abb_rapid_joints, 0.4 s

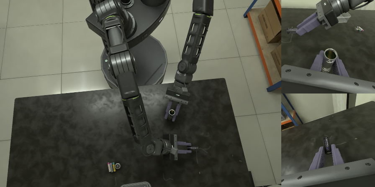R joints 30 59 -15 54 61 57 69, 711 -419 73, 63 50 -60, 61 -79 -2, 22. L joints -23 74 20 75 2 3 127, 555 -356 90, 29 -74 -60, -94 -34 -4, 27. Torso joints 528. Camera 562 -594 1064, -19 24 -95, 78 63 0
T_ROB_R: MoveAbsJ [29.7,59.3,-14.5,54.5,60.9,57.2,69.3], vmax, fine, tool0;
T_ROB_R: g_MoveTo 21.5;
T_ROB_L: MoveAbsJ [-23.1,73.7,20.4,74.9,1.9,2.6,126.9], vmax, fine, tool0;
T_ROB_L: g_MoveTo 26.9;
Set_torso [527.7];

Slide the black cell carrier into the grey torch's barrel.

T_ROB_R: MoveAbsJ [26.4,47.4,-9.2,70.9,71.2,45.4,72.7], vmax, fine, tool0;
T_ROB_R: g_MoveTo 0.3;
T_ROB_L: MoveAbsJ [-14.8,71.5,26.5,76.3,-6.2,7.9,115.1], vmax, fine, tool0;
T_ROB_L: g_MoveTo 0.0;
